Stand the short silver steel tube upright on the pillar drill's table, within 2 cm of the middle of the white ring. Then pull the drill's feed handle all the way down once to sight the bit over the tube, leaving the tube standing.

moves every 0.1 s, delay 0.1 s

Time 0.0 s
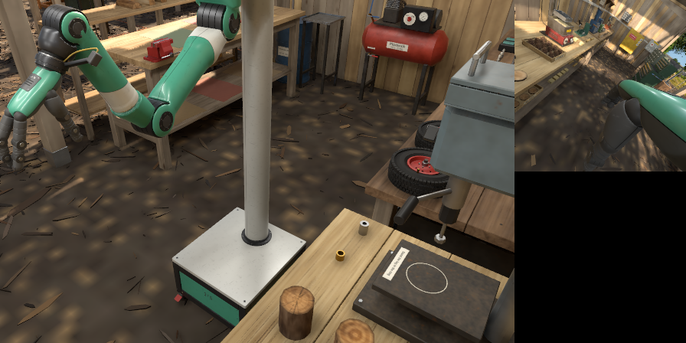C533 R385608444500600500439500420119t521486652i530630654m506630655

hold
R504503500499499500500t500506501i500494501m500494500
R510508499498499500500t500511501i500489501m500488500
R520516500496497501500t500511501i500488501m500488500
R532524502494495501500t500512500i500489500m500488500
R540528506492495500500t500512500i500489500m500488500
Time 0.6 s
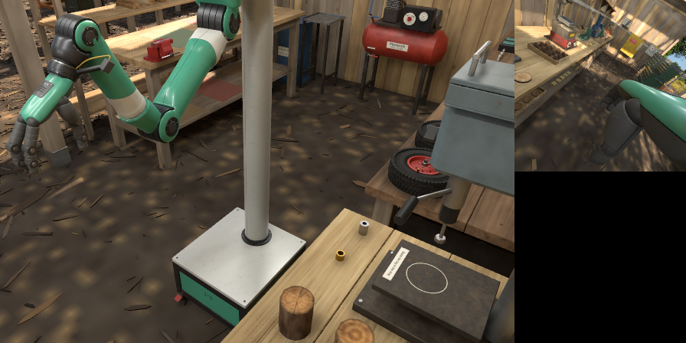C533 R394615444499600493443494418097t521499653i530616655m506617654

R544529509493494498500t500512500i500490500m500488500
R545528511494493497500t500512500i500489500m500488500
R546526512495493497500t500504500i500499500m500499500
R546524513496494496500t501515499i500492499m500496499
R546523514496493495500t500502500i500497500m500497500
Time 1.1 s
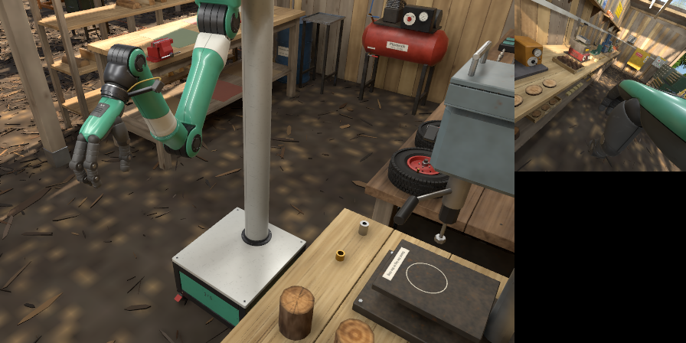C533 R419630450505598481453486413070t522514653i530604655m506605654

R547523514497493494500t500501500i500496500m500495500
R547523514498493494500t500509499i500493500m500495500
R547522514498493494500t500499500i500499500m500499500
R547521515499493494500i500501500
R547520514499493493500
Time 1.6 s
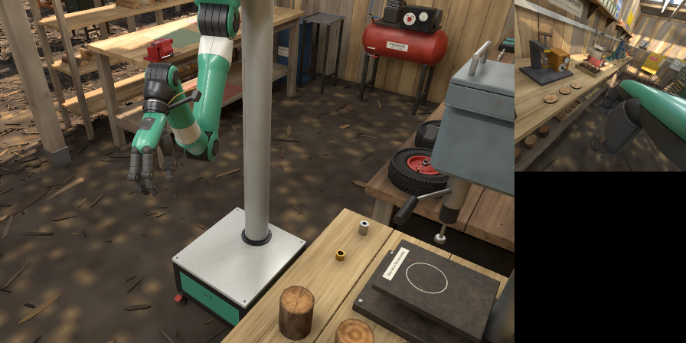C533 R443641458516596478462485409057t522521653i530597655m506599654

R547520514499494493500
R547520514500494493500
R548520513500493493500
R548519513500493493500
R548519514501493493500
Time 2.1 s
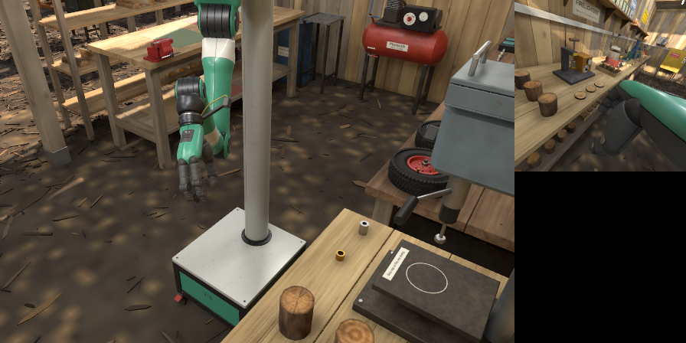C533 R473653467531593480473488404063t522516653i530600655m506600654

R547519513501494493500
R547519513500494493500
R548519513500494493500
R548518513501494493500
R548518512501494493500
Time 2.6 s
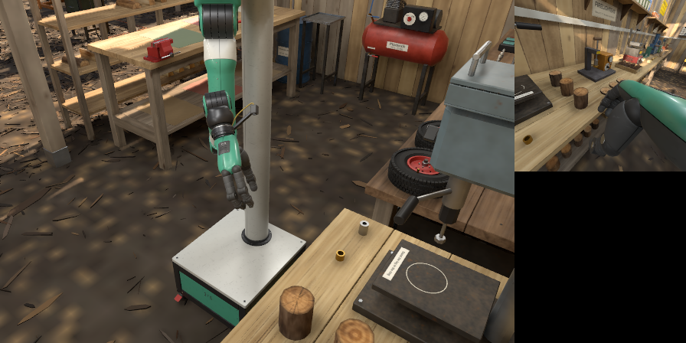C533 R501664475544589486483493402063t522516653i530600655m506600654

R548519512501495493500
R549519512501495493500
R549519512501494494500
R548518512501495494500
R548519512501495494500
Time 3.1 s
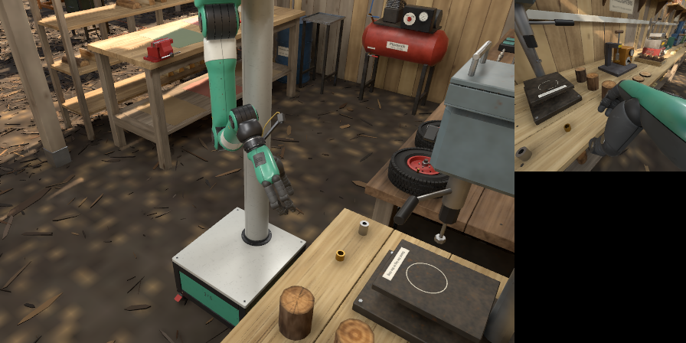C533 R529674483555583493492496400063t522516653i530600655m506600654

R548519511501495494500
R549520510501495494500
R549520510501495494500
R548521510501496494500
R546522509501496494500
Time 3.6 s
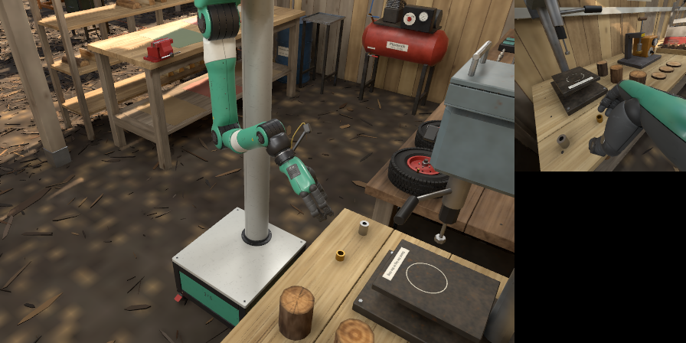C533 R556685490563577500501499400063t522516653i530600655m506600654

R543524507501497495500
R534521505500498497500
R521516503
R510509500500500499500
R503503499
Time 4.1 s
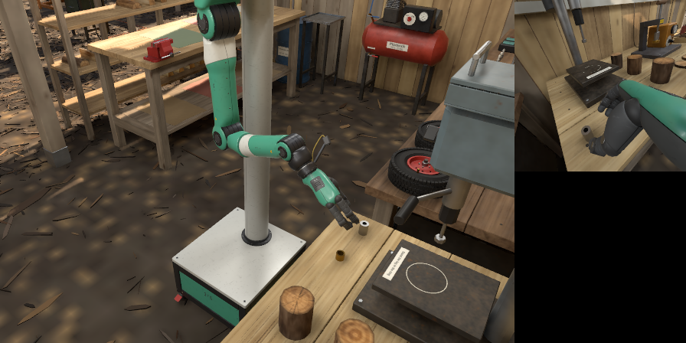C533 R572695493567575503505500400063t522516653i530600655m506600654

hold
R500500500
Rt500501500i500499500
R502502500t500505500i500495500m500494500
R506506500m500490500
R512513500t500505500i500495500m500495500
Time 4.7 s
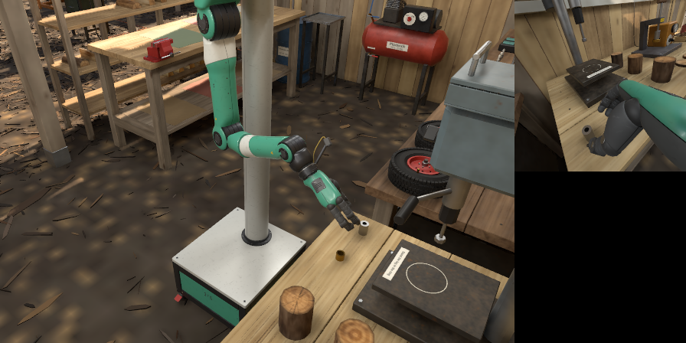C533 R573696493567574503505500400058t522519653i530597655m506597654

R518520500t500504500i500495500m500495500
R519520500i500495500
R516517501t500503500
R511513501
R509509501t500507499i500495499m500498500
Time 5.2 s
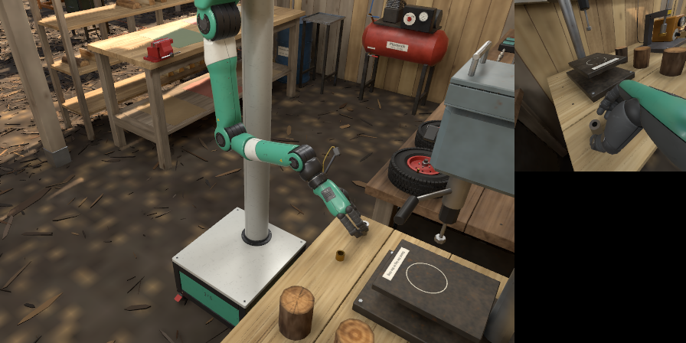C533 R581705494567574503505500400047t522523653i530591655m506590654

R506505500t500501500i500499500m500499500
R502502500i500501500m500501500
Rm500501500
Rt499502500i500497500m500497500
Rt500509500i500490500m500490500
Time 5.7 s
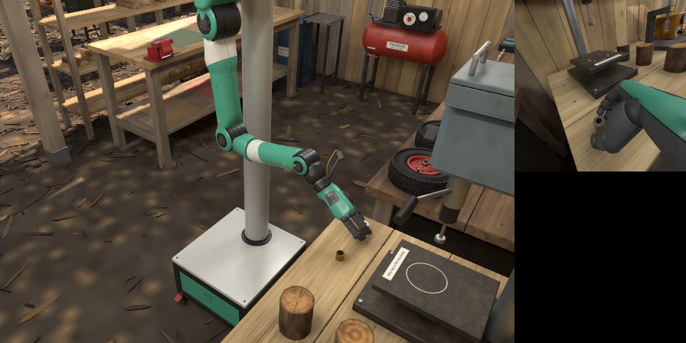C533 R584708494567574503505500400043t522526653i530590655m506589654

Rt500512500i500488500m500488500
Rt500511500i500488500m500488500
Rt500509500i500494500m500495500
Rt500499500i500498500m500501500
Rt500505498i500495498m500500499
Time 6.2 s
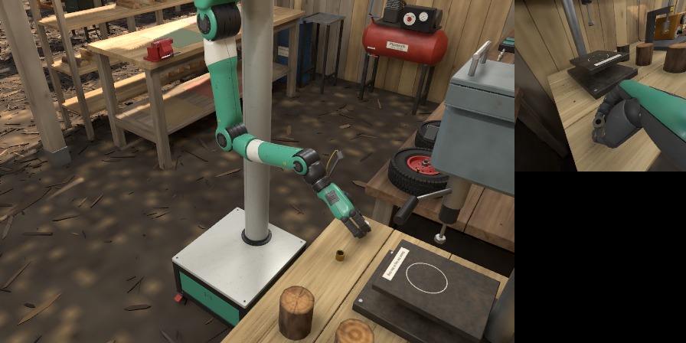C533 R584707494567574503505500400022t522536654i530579655m506577655

Rt501511496i500491497m500497498
Rt501516495i500489496m500495498
hold
Rt502515496i499488497m500495499
hold
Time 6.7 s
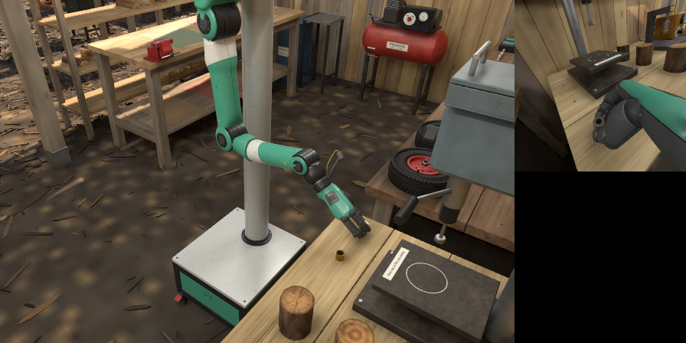C533 R584708494567574503505500400020t521537653i530578655m506577654

hold
R500493497
R501486493
R504477482
R506471472
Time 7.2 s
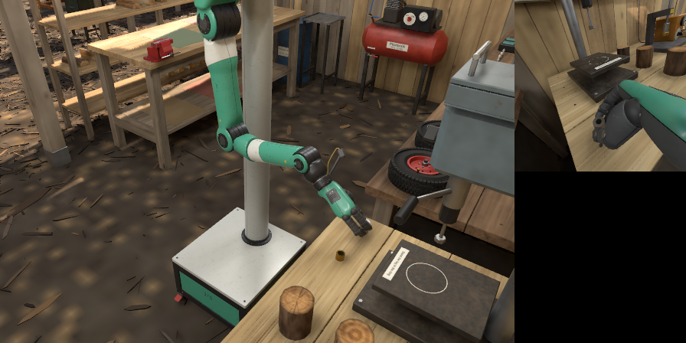C533 R585702490567574503505500400020t521537653i529577655m506576654

R507468464
R507468460
R507468458
R506468458
R505469458
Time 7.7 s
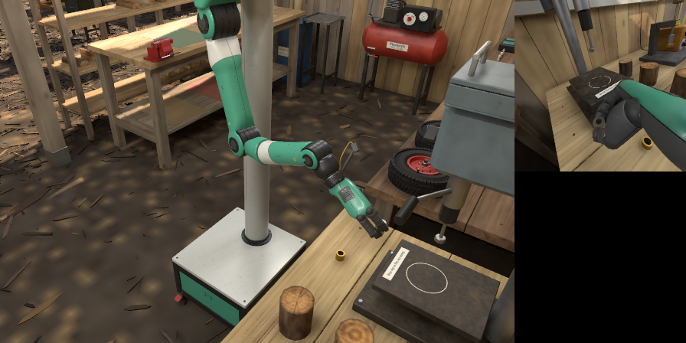C533 R589684468567574504505500400020t521537653i529577655m506576654

R505471457
R508478454
R511486451
R515494451
R517500452
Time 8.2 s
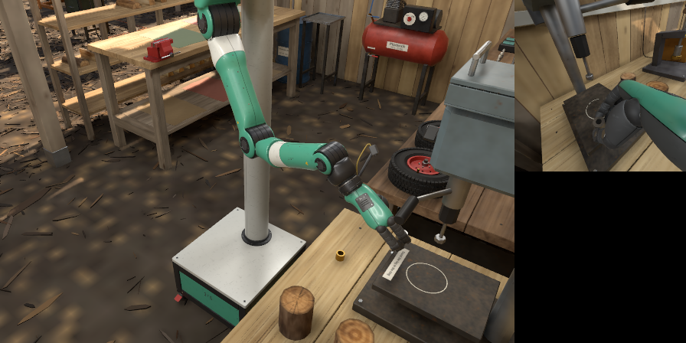C533 R595674442567574504505501400020t521537653i529577655m506576654

R518504457
R517506464
R514508476
R510508488
R506506496
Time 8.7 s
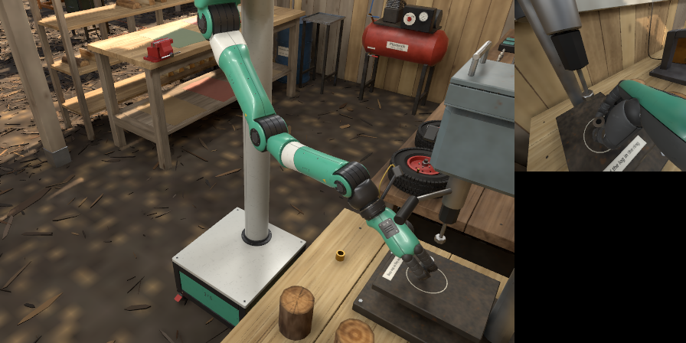C533 R604677425567574504505500400020t521537653i529578655m506576654

hold
hold
hold
R500503500
R500505500
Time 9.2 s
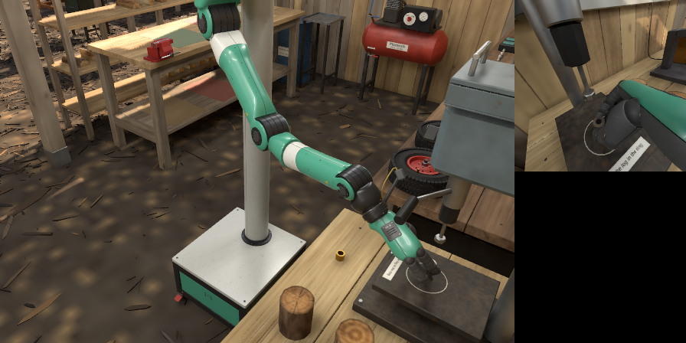C533 R604679425567574503505500400020t521537653i529577655m506576654

R501506500
R501506500t501511497i500491497m500497499
Rt500504499i500497499m500499499
R500501500t500499500i500501500m500501500
Rt500499500m500502500
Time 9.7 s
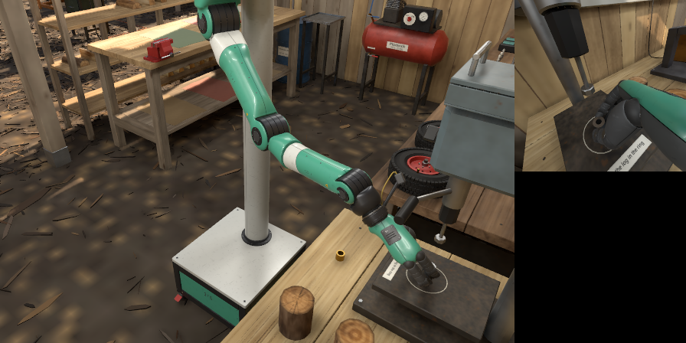C533 R605681425567574503505500400021t521536653i530578655m505576654

Rt500498500i500502500m500502500
Rt500498500i500502500m500503500
Rt500495500i500507500m500507500
Rt500490500i500512499m500512500
Rt500490500i500511499m500512500
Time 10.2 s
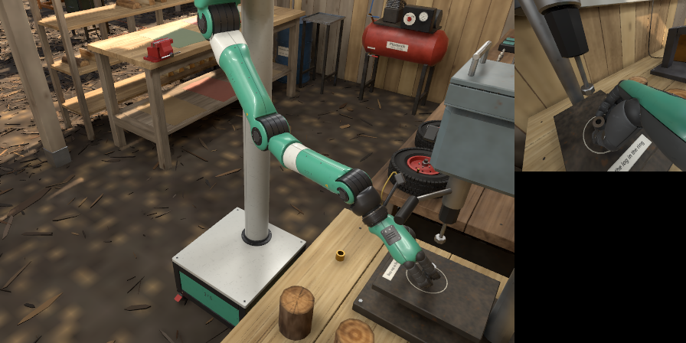C533 R605681425567574503505500400031t521531653i530583655m505582654

Rt500494500
hold
hold
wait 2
R494495500500499500500
R488490500498499500500
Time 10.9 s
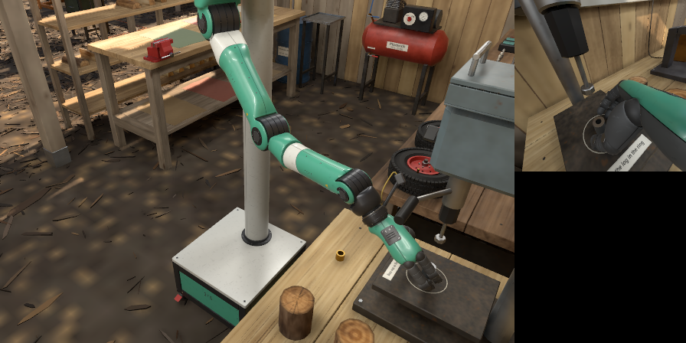C533 R604680425567574503505500400048t521524653i530592654m505592654

R482486499493498500500
R479483500488497501500
R478480501485496501500
R479480502484495501500
R479480501483495501500
